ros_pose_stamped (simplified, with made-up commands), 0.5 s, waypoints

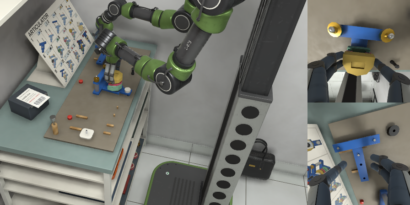R 590 -344 934, 0 0 -100, -99 12 0, 56, tips 0 -37 145, 12 35 146, -12 36 147. L 463 -88 959, -1 0 -100, -9 -100 0, 66, tips 0 41 145, 12 -41 147, -12 -41 147. Base. Camera 102 1089 1947, 10 -72 -68, -97 -21 8
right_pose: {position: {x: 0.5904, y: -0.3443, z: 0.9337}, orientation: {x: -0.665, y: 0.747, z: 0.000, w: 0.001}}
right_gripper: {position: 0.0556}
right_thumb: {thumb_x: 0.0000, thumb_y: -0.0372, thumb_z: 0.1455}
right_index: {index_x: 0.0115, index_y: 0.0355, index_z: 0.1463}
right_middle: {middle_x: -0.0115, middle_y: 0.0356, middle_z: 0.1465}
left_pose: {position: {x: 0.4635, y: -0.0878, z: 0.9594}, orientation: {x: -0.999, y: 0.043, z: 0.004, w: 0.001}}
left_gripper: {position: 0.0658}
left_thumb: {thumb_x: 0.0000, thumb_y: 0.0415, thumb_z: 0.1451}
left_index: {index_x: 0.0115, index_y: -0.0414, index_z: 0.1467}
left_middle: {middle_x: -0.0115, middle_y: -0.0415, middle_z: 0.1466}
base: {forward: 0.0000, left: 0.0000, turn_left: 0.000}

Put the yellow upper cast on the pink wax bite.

right_pose: {position: {x: 0.5904, y: -0.3443, z: 0.9338}, orientation: {x: -0.665, y: 0.747, z: 0.000, w: 0.001}}
right_gripper: {position: 0.0413}
right_thumb: {thumb_x: 0.0000, thumb_y: -0.0285, thumb_z: 0.1454}
right_index: {index_x: 0.0115, index_y: 0.0290, index_z: 0.1463}
right_middle: {middle_x: -0.0115, middle_y: 0.0288, middle_z: 0.1465}
left_pose: {position: {x: 0.4635, y: -0.0877, z: 0.9588}, orientation: {x: -0.999, y: 0.044, z: 0.004, w: 0.000}}
left_gripper: {position: 0.0766}
left_thumb: {thumb_x: 0.0000, thumb_y: 0.0476, thumb_z: 0.1452}
left_index: {index_x: 0.0115, index_y: -0.0454, index_z: 0.1471}
left_middle: {middle_x: -0.0115, middle_y: -0.0455, middle_z: 0.1470}
